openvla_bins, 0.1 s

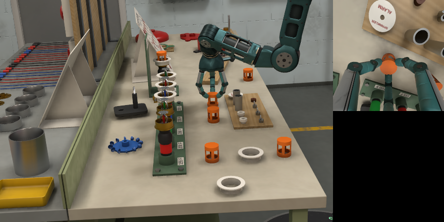R 171 -66 1892, 7 93 35, -11 36 -93, 34, tips 0 -26 152, 22 13 152, -22 12 152. Base. Camera 668, -7 -93 -35

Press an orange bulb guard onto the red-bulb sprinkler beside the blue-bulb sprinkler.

128 128 128 128 128 128 32 128 128 128 128 128 128 128 128 128 128 128 128
